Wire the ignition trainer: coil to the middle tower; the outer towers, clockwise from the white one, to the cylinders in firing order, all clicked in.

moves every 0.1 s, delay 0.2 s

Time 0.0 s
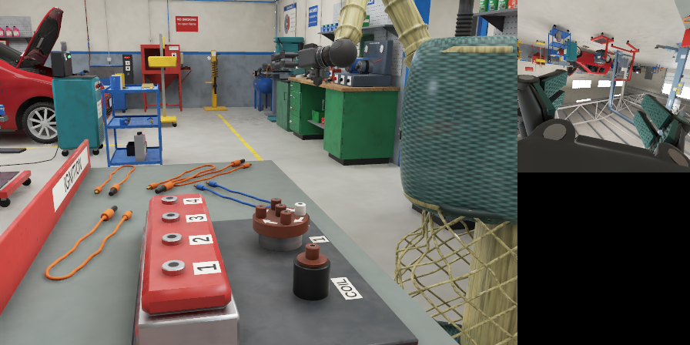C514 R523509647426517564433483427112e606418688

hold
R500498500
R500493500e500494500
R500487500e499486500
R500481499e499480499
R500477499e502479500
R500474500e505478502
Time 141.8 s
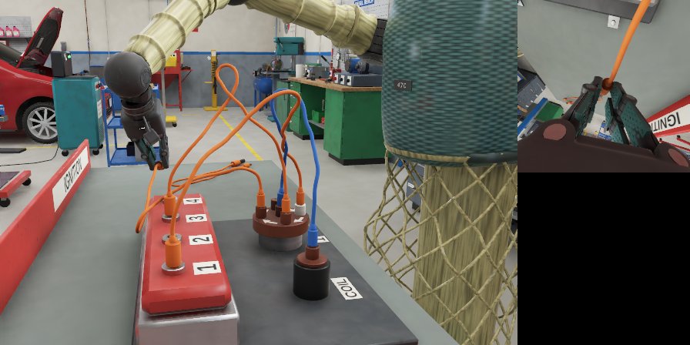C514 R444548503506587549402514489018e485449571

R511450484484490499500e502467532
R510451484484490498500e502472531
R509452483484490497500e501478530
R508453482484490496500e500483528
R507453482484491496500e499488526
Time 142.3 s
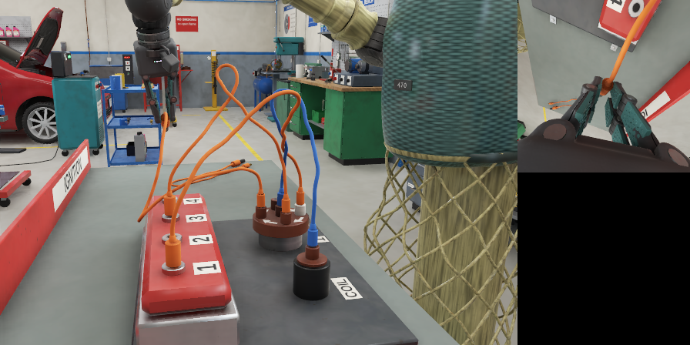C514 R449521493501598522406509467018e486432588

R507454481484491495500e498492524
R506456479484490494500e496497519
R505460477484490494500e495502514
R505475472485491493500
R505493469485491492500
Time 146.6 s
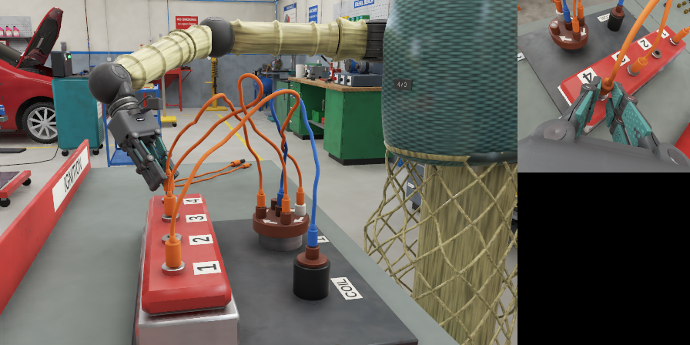C514 R450558470550575457436499423019e468489601

R501520499503500503500
R501522498504500503500
R501516498
hold
hold
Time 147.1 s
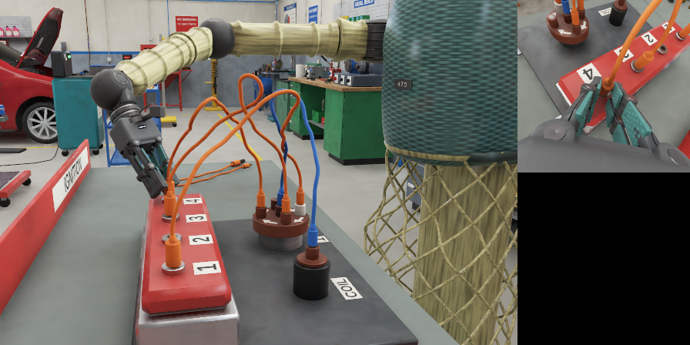C514 R450562470549576458436499423019e469490600

R500505499501500500500
R500499500500500499500
R500498500500500499500
hold
hold
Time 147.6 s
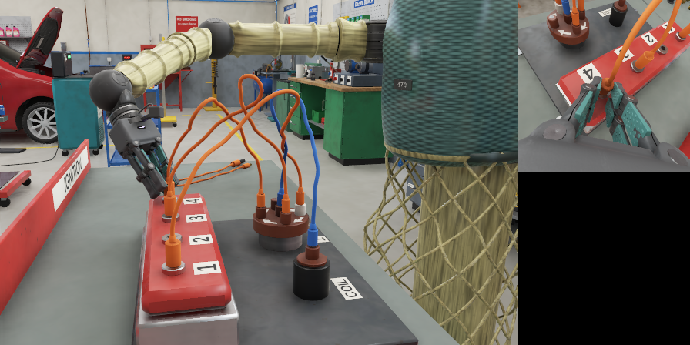C514 R450562470550576458436500423019e468490600

R500499499500500499511
hold
R500500500
hold
hold
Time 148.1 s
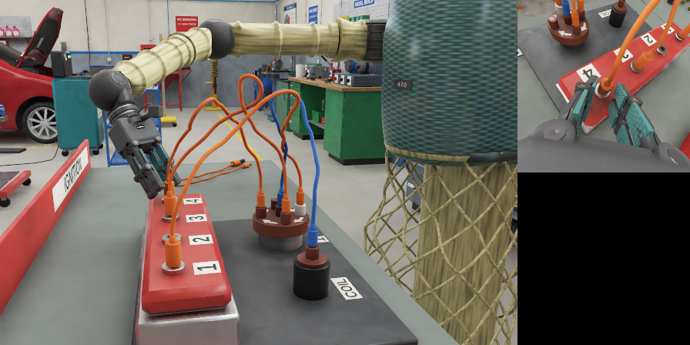C514 R450562470551575458436500423031e469490600

hold
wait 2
R496496504
R491492507
R487489509
R485488508e499500503
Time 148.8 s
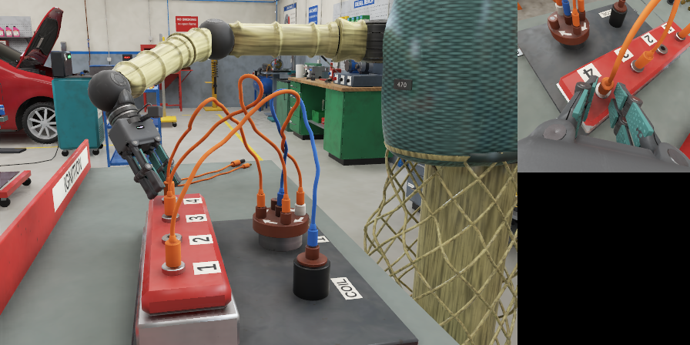C514 R449561471551575458436500423030e468489601

R480485503500499500500
R476483495500497500503
R479486480500496501500
R487493467500496501500
R501497460500496500500
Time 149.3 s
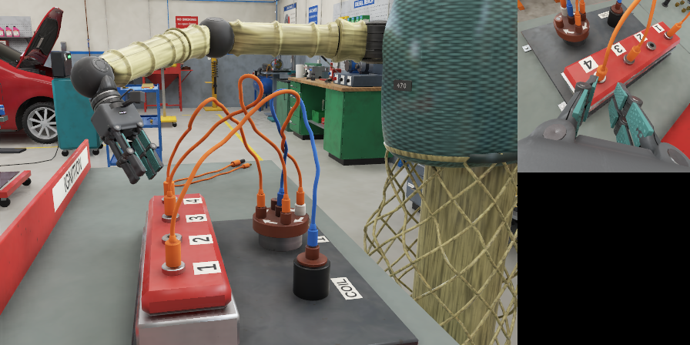C514 R437552471552575460439500421033e470489593

R512499461500496500500
R521504467500495501500
R527510473500495501500
R528513479500497500500e506508485
R525514483e503509492
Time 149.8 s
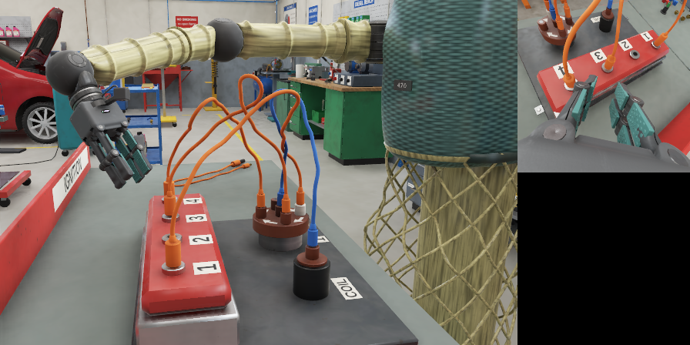C514 R442553453555575464446500416034e477492571

R520513487500499500500e502507495
R516511491
R512508493
R508504495
R505503498
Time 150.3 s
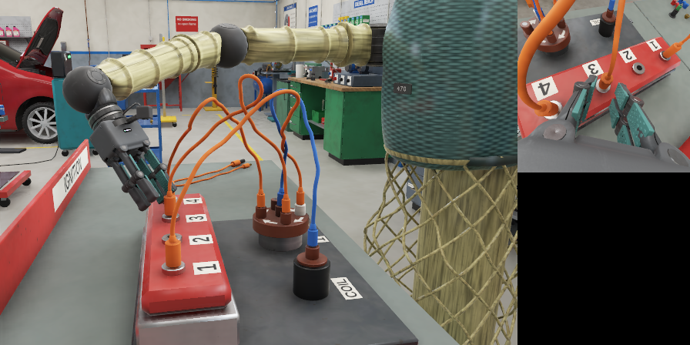C514 R453560445556575466448500415034e479495567

hold
hold
hold
hold
R500500500500500500467
hold
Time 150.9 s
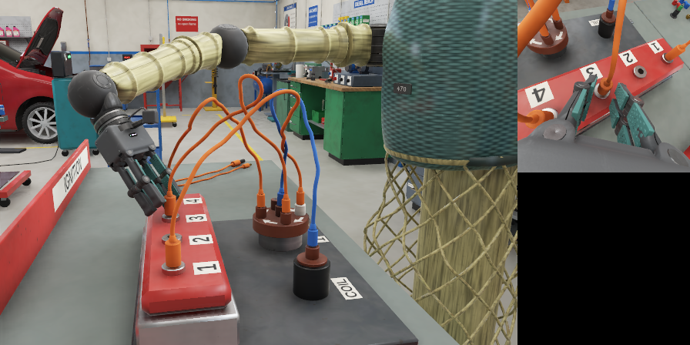C514 R454561444556575466448500415034e479495567

hold
hold
hold
hold
R501504499501501501500
R501509499501501503500
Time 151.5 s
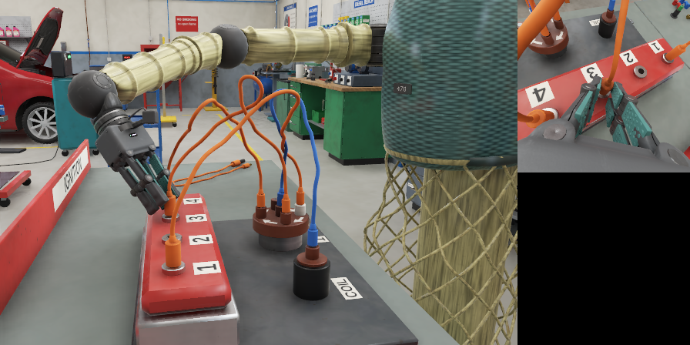C514 R454561445556575466448500415020e479495567

R502513499502500504500
R502516499
R501515499503500503500
hold
hold
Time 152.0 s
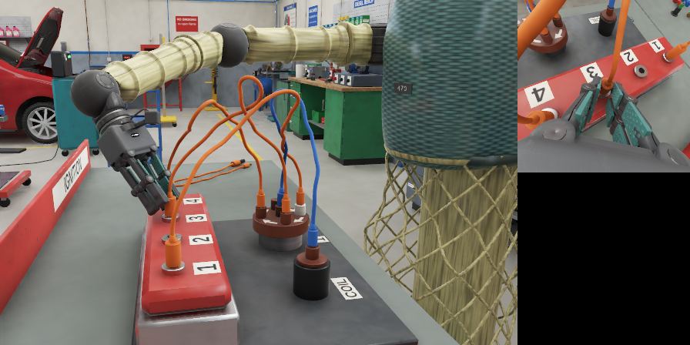C514 R454561445554577465447499415020e479495568

R501507499501500500500
R500500500500500498500
R500498500
hold
hold
